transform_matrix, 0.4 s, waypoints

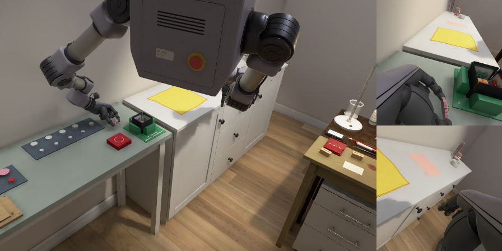R 622 -13 125, 0 0 -100, 100 0 0, 96, tips 15 -12 123, 26 105 124, 5 106 125, -16 106 122, -40 102 103. L 280 444 33, -4 -69 -72, -97 -14 18, 20, tips 15 -20 124, 22 -67 126, 5 -44 67, -12 -41 60, -27 -38 55. Base. Camera -777 -267 872, 80 25 -55, 36 -93 10
right matrix: 0.000 1.000 0.000 0.622 1.000 0.000 0.000 -0.013 0.000 0.000 -1.000 0.125; gripper: 0.096; thumb: 0.015 -0.012 0.123; index: 0.026 0.105 0.124; middle: 0.005 0.106 0.125; ring: -0.016 0.106 0.122; little: -0.040 0.102 0.103
left matrix: 0.227 -0.973 -0.040 0.280 -0.709 -0.137 -0.692 0.444 0.668 0.185 -0.721 0.033; gripper: 0.020; thumb: 0.015 -0.020 0.124; index: 0.022 -0.067 0.126; middle: 0.005 -0.044 0.067; ring: -0.012 -0.041 0.060; little: -0.027 -0.038 0.055
base: 0.000 0.000 0.000

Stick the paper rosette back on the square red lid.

left matrix: 0.192 -0.981 0.023 0.280 -0.669 -0.148 -0.728 0.442 0.718 0.124 -0.685 0.030; gripper: 0.006; thumb: 0.016 -0.026 0.123; index: 0.022 -0.061 0.124; ring: -0.011 -0.041 0.060; little: -0.027 -0.038 0.054
